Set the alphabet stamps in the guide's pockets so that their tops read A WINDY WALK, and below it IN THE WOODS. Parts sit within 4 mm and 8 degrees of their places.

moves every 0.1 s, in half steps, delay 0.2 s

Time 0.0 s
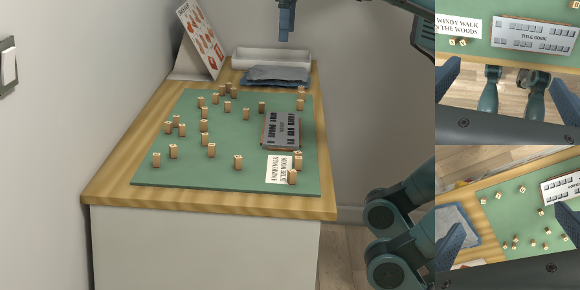C521 R574559684501600501478501402110e626515736 L538571611501600501521499598110e562527540

hold
B501497503
B504490510
B508482519
B511476525
B512475526
B511479523
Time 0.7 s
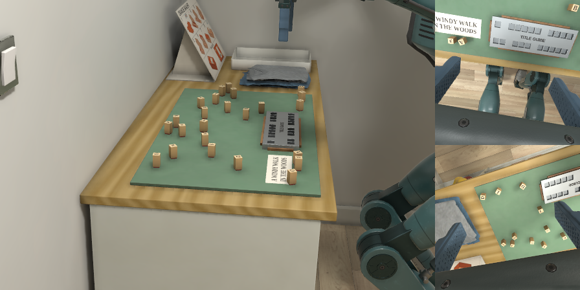C521 R570559686501600501482501402110e621515740 L538571613501600501517499599110e563527542

B507486515
B502495506
hold
hold
hold
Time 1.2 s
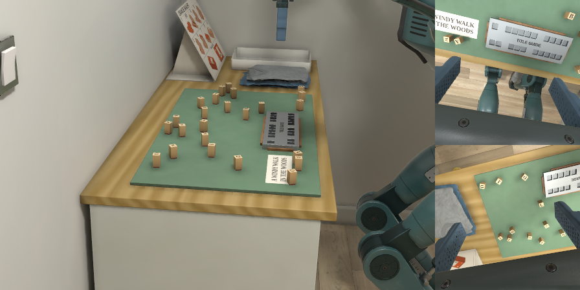C521 R564559690501600501488501401110e610515747 L536571614501600500511499599110e566527546

hold
hold
R500506500500498500460 L498504501500500500460
R498532505500490500460 L483520506501506502460
R496562511500480500460 L463540511501512506460
R495594513500470500460 L444562518500516509460
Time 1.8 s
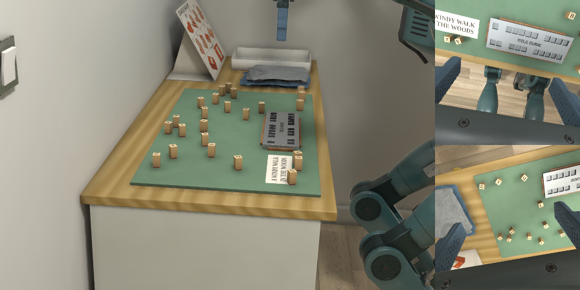C521 R564559689501600501488501401105e611515747 L536572614501600501511499599105e566527546

R495614516500462500460e494548523 L434576524501518511460
R494624519498458501460e497548521 L427582525503520510460
R494630519498456501460 L423586525504522512460
R494630519501456502467 L424586526504522512467
R495630518501458502500 L424586526504522512500e483544537
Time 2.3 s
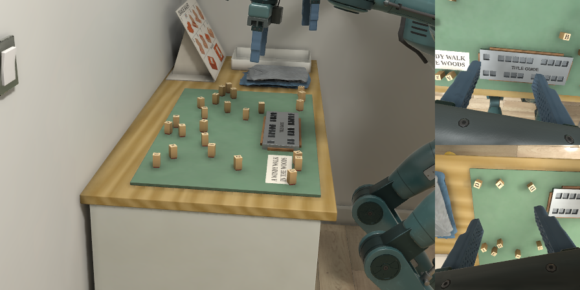C521 R563585693501600500519500402060e609527753 L521589619493600502526500597060e561536552

R495618518498462501500 L422586527506524513500e485546538
R496600515498466501500 L424584526506524513500e485552546
R496572511501476502500 L431578523505520511500e487552546
R498546505501484502500 L441564520504516509500e494542543
R499522503500492500500 L457548517504512507500
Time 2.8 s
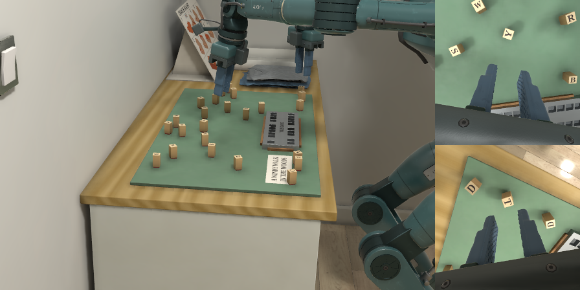C521 R563619698500600500554500416027e606542755 L500613627484598509547500588027e556550564

L470532512503508505500
L485512505
hold
R500500500
hold
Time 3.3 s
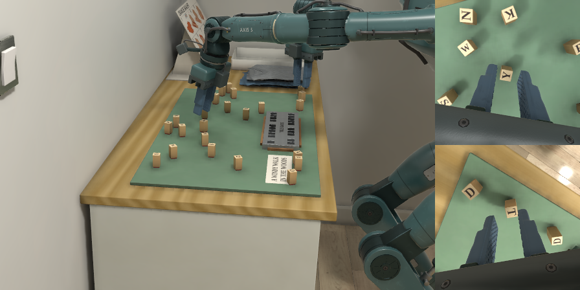C521 R562625699500600500560500420027e605544755 L490624631480597513555500583027e555558572

L500502500
L502522499
L505540497500498500500
L504538500
L502526499
L500514500
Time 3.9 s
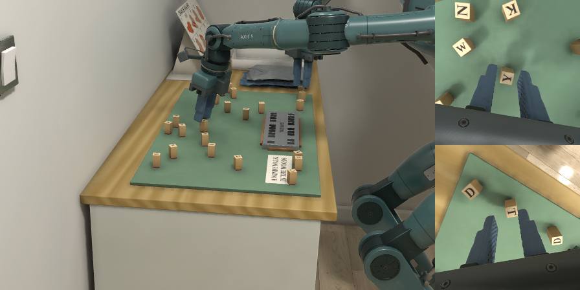C521 R562625699500600500560500420027e605544755 L491630630480597513554500584027e555560572

L500508500500500500486
L500504500
hold
hold
hold
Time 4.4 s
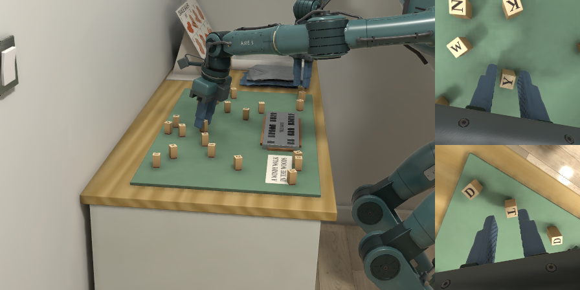C521 R562625699500600500560500420027e605544755 L491633630480597513554500584027e555562573

hold
L500496500500500500495
L500478500
L504460500500504500500
L529452504500520500500
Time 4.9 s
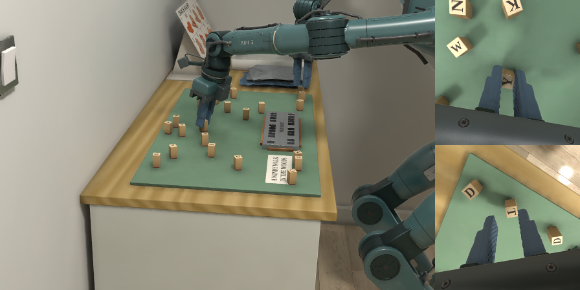C521 R562625699500600500560500420027e605544755 L491631630480597513554500584015e555561572

L555452507500538500500e505464451
L579460510500556500500
L597470512500570500500
L609484513499578498500
L611494512499578498500
